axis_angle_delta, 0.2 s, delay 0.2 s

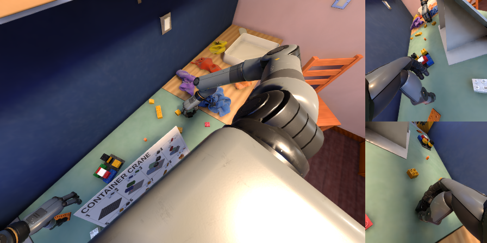R 428 -394 28, 1 1 -100, 42 91 1, 29, tips 17 21 124, 25 67 125, 6 67 125, -13 40 66. L 373 323 94, 0 0 -100, -44 90 0, 50, tips 17 -13 124, 27 -80 125, 6 -80 124, -13 -40 66. Base. Camera 101 -45 738, 38 -34 -86, -66 -75 0

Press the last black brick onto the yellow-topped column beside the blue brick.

right position: 0.0 0.0 1.3; gripper: 1.2; thumb: 0.1 1.2 -0.2; index: 0.0 -0.6 -0.1; middle: 0.0 -0.5 -0.2; ring: 0.0 0.0 -0.5
left position: 0.0 0.0 0.0; thumb: 0.0 0.0 0.0; index: 0.0 0.0 0.0; middle: 0.0 0.0 0.0; ring: 0.0 0.0 0.0
base: 0.0 0.0 0.0
